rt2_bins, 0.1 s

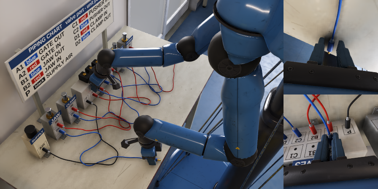R 603 82 98, 34 0 -94, 0 100 0, 12. L 231 222 17, -19 -8 -98, 39 -92 0, 30. Base. Camera 43 733 1030, 29 -59 -76, -87 -49 4

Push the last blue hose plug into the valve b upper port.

0 128 128 128 128 128 128 236 128 128 128 128 128 128 173 128 128 128
